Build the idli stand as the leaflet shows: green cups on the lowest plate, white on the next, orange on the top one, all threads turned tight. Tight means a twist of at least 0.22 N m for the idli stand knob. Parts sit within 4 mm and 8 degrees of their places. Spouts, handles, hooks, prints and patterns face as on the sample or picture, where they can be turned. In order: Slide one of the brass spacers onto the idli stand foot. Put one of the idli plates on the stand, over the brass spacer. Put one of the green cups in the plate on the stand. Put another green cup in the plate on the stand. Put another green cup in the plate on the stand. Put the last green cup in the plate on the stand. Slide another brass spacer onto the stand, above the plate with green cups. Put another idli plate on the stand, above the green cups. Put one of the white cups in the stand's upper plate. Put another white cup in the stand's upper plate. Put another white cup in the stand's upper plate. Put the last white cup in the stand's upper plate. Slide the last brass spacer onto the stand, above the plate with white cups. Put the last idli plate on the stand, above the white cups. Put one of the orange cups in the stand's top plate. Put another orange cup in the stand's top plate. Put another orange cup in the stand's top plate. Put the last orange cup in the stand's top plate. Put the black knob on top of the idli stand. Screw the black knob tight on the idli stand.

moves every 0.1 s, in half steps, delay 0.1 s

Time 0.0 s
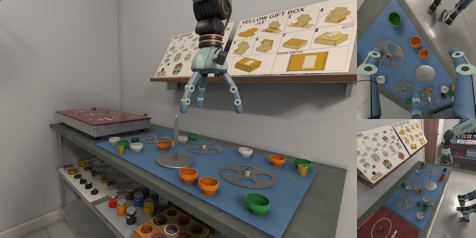C509 R518506378500600501407499538142t500418647i571541647m429541647e471415311

hold
B501501498
B504505494
B507511489
B511517483
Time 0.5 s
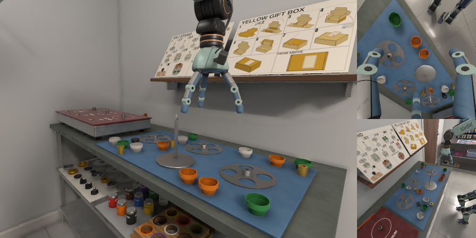C509 R518506378500600501408499539142t500418647i571541647m429541647e471415312

B514522477
B517525473
B520528469
B522530466
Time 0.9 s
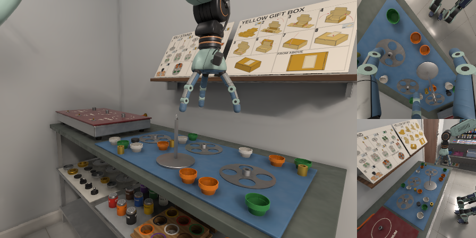C509 R518506384500600501411499545142t500418647i571541647m429541647e466415320

B524534463
B524535462
B524534462
B524534463
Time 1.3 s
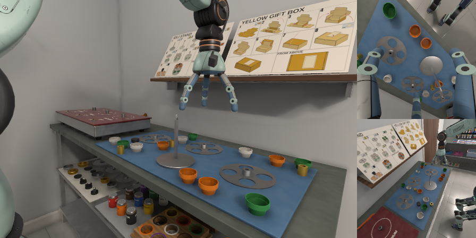C509 R519506391500600501417500555142t500418647i571541647m429541647e461415333

B524533464
B523532465
B521529468
B517525472
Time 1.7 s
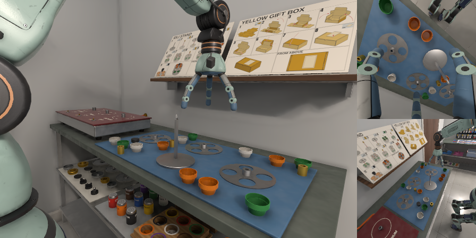C509 R522506399500600501423500564142t500418647i571541647m429541647e457415347

B514521477
B511516482
B508511487
B504506493
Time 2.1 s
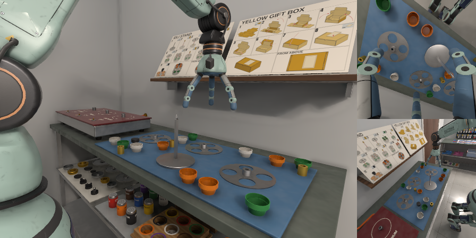C509 R523506403500600501428500569142t500418647i571541647m429541647e456415357

hold
hold
hold
hold
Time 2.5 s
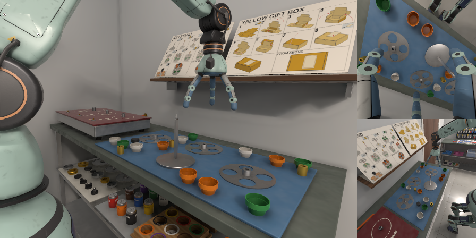C509 R524506402500600501428499570142t500418647i571541647m429541647e456415358

hold
hold
hold
R512504499t500511500i491495500m509495500
R526510498500502500500t500512500i490494500m510494500
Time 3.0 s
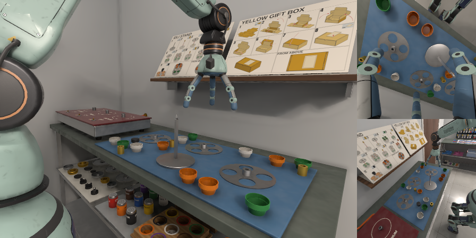C509 R524506403500600501428500570142t500418647i571541647m429541647e455415358

R546520498502508498500t500511499i491495499m509495499
R562528496506516497500t500507499i491495499m509495499
R566530496508526497500t500506500i490494500m510495500
R564530496510532495500t500505500i489494500m511494500
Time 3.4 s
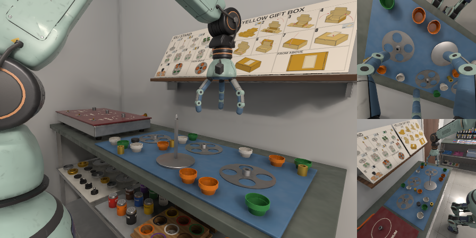C509 R533510402501600502433499574119t500432646i558534647m442534647e462418360

R560530497512534495500t500506500i489494500m511494500
R556528495512534495500t500507500i490494500m510494500
R560528495512536497500t500508500i490494500m510494500
R558530497512536497500t500508500i490494500m510494500
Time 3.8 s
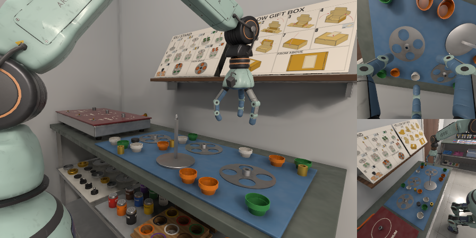C509 R547517401505599509453494588094t500440646i545526647m455526647e471423361

R558530497512534497500t500509500i490494500m510494500
R558530497512534499500t500509500i490494500m510494500
R558530495512534499500t500511500i490494500m510494500
R556530495514534499500t500512500i496497500m505497500
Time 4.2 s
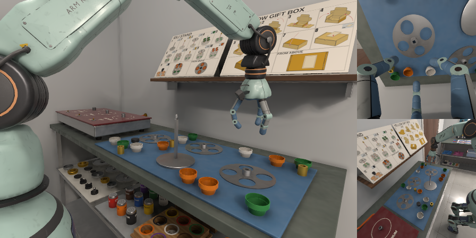C509 R560523400509598516478486597069t500451647i534519647m466520647e479430361

R558530495514534501500t500512500i495498500m504497500
R558530497514532501500t500512500i496498500m503498500
R556532497514532501500t500502500i495497499m505497499
R558532497516534501500t500508497i486492495m514492495
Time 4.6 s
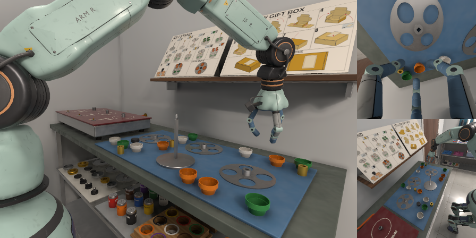C509 R573530399513596523503476597048t500466647i527516647m473515647e488437360

R556530497516532503500t500503499i497498499m503498499
R556530495514532503500t500510498i492495497m508495497
R556532495514532505500t500499501i504502502m496502502
R558534497516532505500t500498501i506504502m494504502
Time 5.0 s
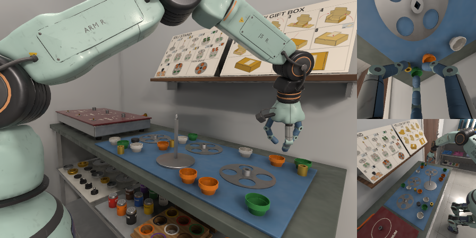C509 R586537399518594530528466590031t500473645i519511644m481511644e496447359

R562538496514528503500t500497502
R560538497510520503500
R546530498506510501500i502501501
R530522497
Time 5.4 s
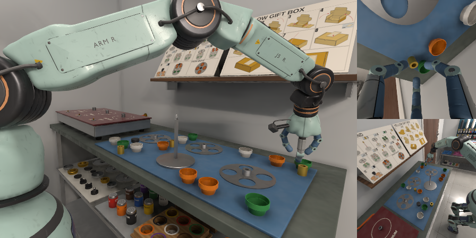C509 R599544398521591535547459578041t500471647i524514646m476514646e505462357

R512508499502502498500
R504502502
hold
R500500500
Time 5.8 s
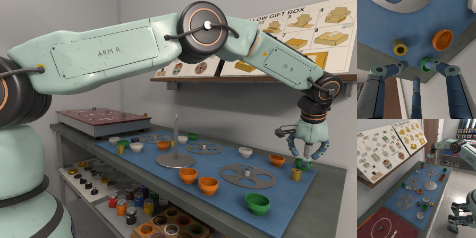C509 R603547397522591536548458577042t500471647i525515647m475514646e507467357

hold
R496496496
R489492493500498500500
R478490482500494500500
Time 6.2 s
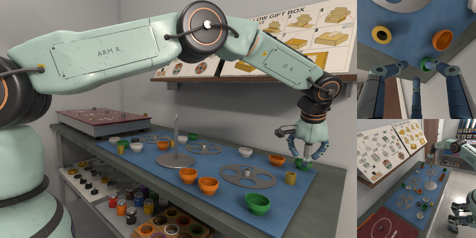C509 R603547397522591536548458577042t500471647i525515647m475514646e507466356

R467494473500490500500
R463502471500490500500
R465508471500490500500
R474506478500492500500
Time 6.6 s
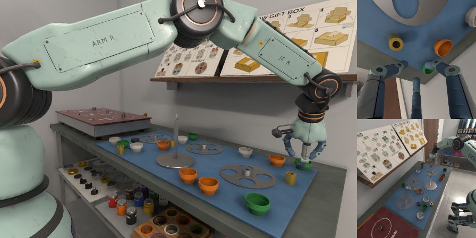C509 R596546392521590538543457579042t500471647i525515647m475514646e504458354

R483502487
hold
hold
hold
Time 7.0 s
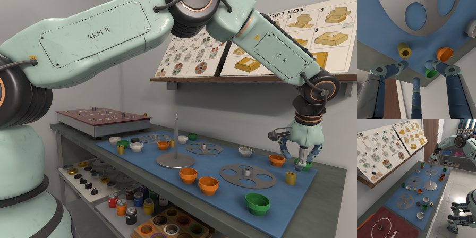C509 R592547389519590538541457581042t500471647i525515647m475514646e502454353

R493500493
R485500485500498500500
R476500476498490500500
R469500471498486500500
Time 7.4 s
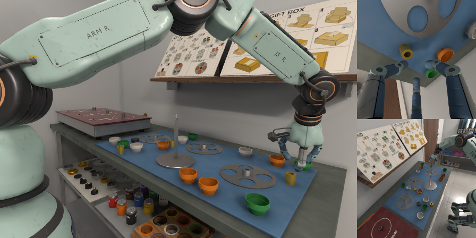C509 R590547388519590538540457581042t500471647i525515647m475514646e501452352

R474500476500490502500
R482500483500494502500
R491500493
hold
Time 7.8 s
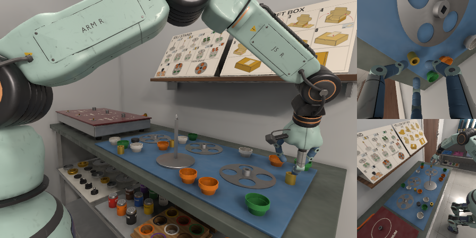C509 R585547383516591539534458584042t500471647i525515647m475514646e500448350

R500500500
hold
R500502500
R500508500
R500516500
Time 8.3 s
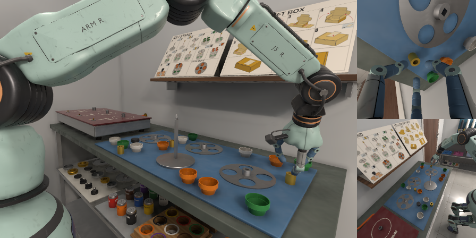C509 R584547382515591539534458584042t500471647i525515647m475514646e499448350

R500524500
R498530500502500498500
R498534500
R500530500500500500500
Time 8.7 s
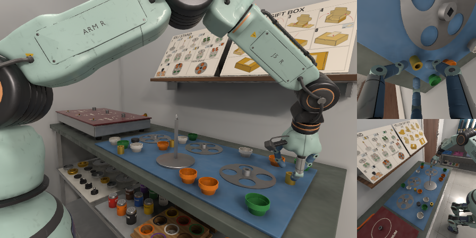C509 R584552382516590540533457584042t500471647i525515647m475514646e501450350

R500524500
R502518500
hold
R500502500
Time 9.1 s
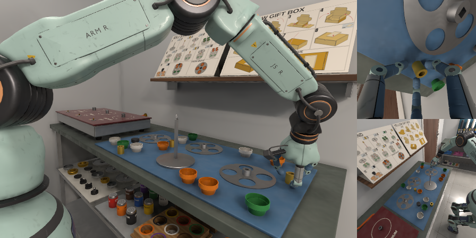C509 R584557382516590540533457584042t500471647i525515647m475514646e503453350

Rt500499500
hold
Ri493496500m506496501
Ri494497501m506497501
Ri494497501m506497501
Ri494497501m506497501
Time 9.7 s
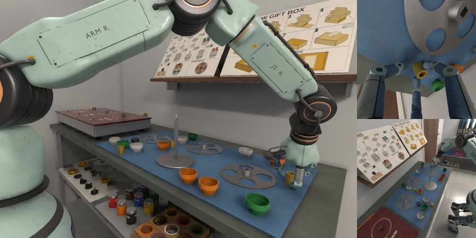C509 R584557382516590540533457584036t500472646i521512647m479512647e503453350

Ri494496501m506497501
Rm506497501
Ri492496499m507497500
Rm508496499
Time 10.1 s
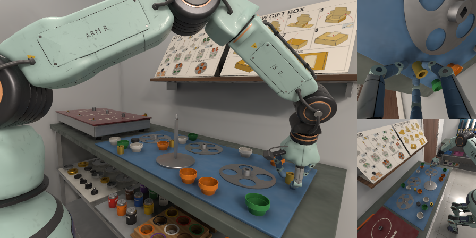C509 R584557382516590540533457584033t500471647i520510650m480511650e503453350

Ri492498498
hold
hold
R500494500
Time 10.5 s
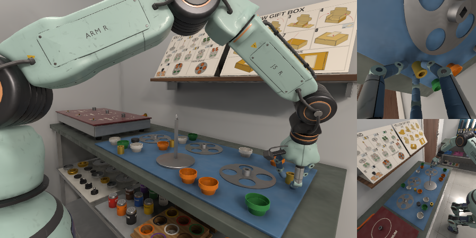C509 R584557382516590540533457584032t500471647i519509650m480510651e502453350

R496480502
R483462510
R465446515500496500500
R446440523500492500500
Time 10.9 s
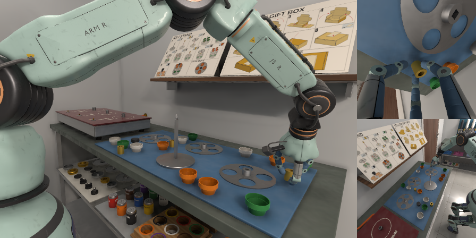C509 R583553383516590540534457584032t500471647i519508650m480509651e500450351

R430438530500488500500
R423444533498484500500
R423448533498482500500
R421450535500480502500
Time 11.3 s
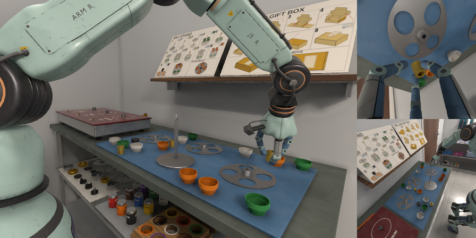C509 R569540389513591540526458587032t500471647i519508650m480508651e489436353

R419452535500482502500
R419452535500482502500
R419452535500482502500
R419454535500482502500
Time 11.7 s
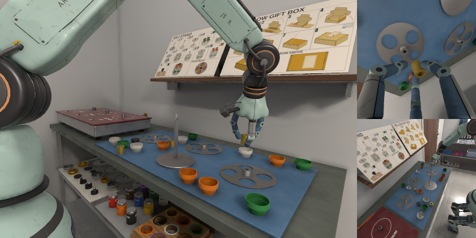C509 R550529398508591542514458590032t500471647i519508650m480508651e476425355

R419454535500482502500
R419454535500480502500
R417454536500480502500
R415456536500482500500
